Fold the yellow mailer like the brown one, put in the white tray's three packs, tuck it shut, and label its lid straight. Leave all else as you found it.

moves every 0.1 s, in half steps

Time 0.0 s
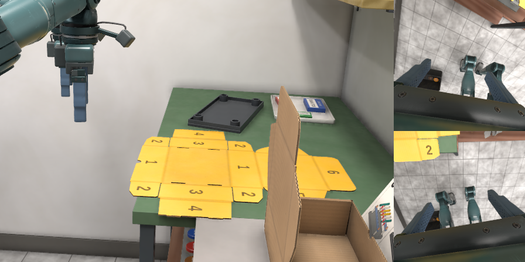C518 R453570485500600499517499401110e436527413 L425583577500600500517500401110e366539622

hold
B501501499
B504505498
B508510495
B512515493
B516519490
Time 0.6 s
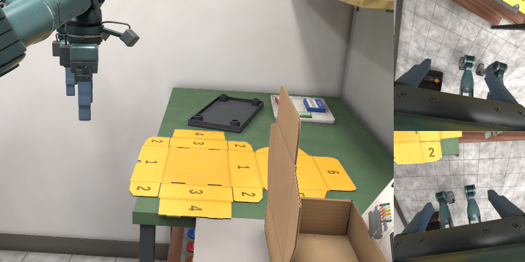C518 R456570488500600499515499401110e437527416 L428583580500600500516500401110e371539626

B520523488
B523527486
B525530485
B527532484
B528534483
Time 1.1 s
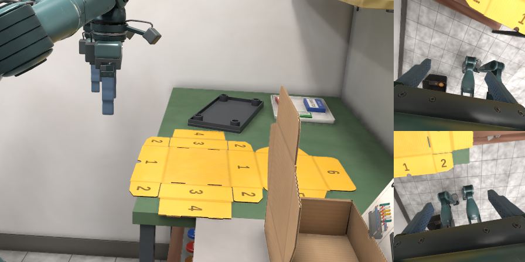C518 R465570498500600499510499401110e444527429 L441583591500600500511500401110e388539642

B529536482
B530536482
B530535482
B529534483
B528533483
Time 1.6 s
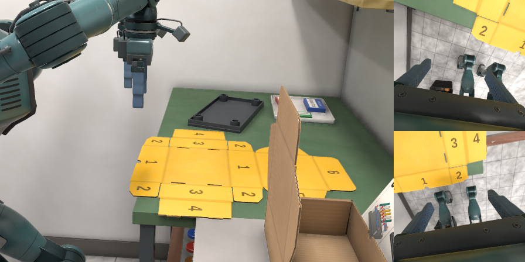C518 R480570513500600499503499400110e452527444 L464583608500600500503500400110e412539661

B526531484
B523528486
B520525488
B518521489
B514517491
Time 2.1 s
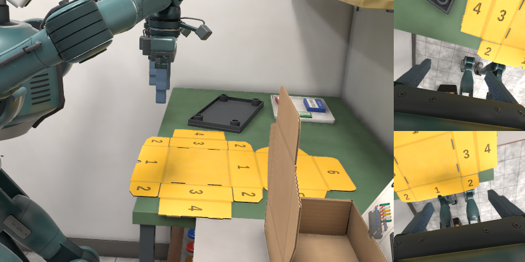C518 R490570522500600499498499400110e460527456 L478583618500600500498500400110e431539674

B510512494
B506508496
hold
hold
hold
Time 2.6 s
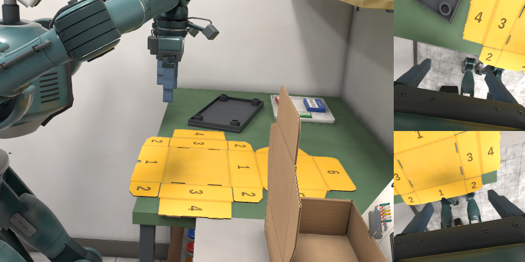C518 R493570525500600499496499400110e462527459 L484583621500600500497500400110e436539677

hold
hold
R493502485500500500460 L517500467500500500470
R487502468500500500460 L534500434
R485506460500500500460 L544500412
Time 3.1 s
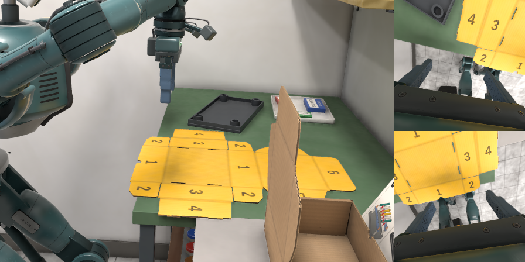C518 R492570523500600499496499400102e460528455 L486583616500600500497500400105e442535672

R484508464500500500460 L549502405e573456429
R484512466500500500460 L552506400
R484516466500500500460 L552508400
R487520468500500500460 L552516400
R487522470500500500460 L551524404e559492413
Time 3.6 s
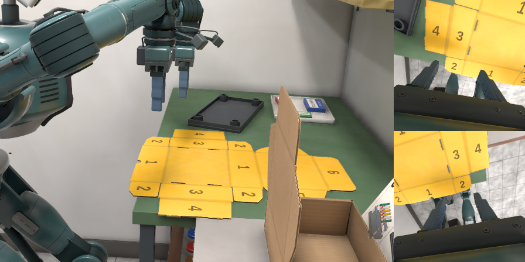C518 R488573513500600499496499400057e455531446 L500584589499600501496501400080e463528650

R488526474500500500460 L541530420
R490528475500500500460 L531532440
R492532479500498500465 L519522466
R493534481e487514480
R491534485500500500500e487510484
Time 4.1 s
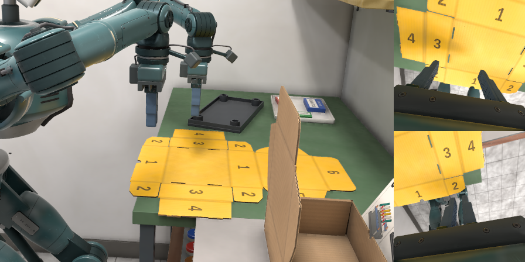C518 R485582506500600500497500400008e451536439 L508591573500600501496501400080e471529637

R494536489
R496538490
R497536492
R497522494
hold
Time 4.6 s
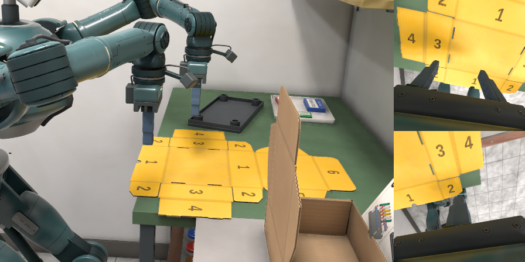C518 R483591503500600500497500400000e449540436 L508591573500600500496500400080e471529637

hold
hold
R500538490 L504534499
R501580480 L508570497
R502604475 L509594494e519536493
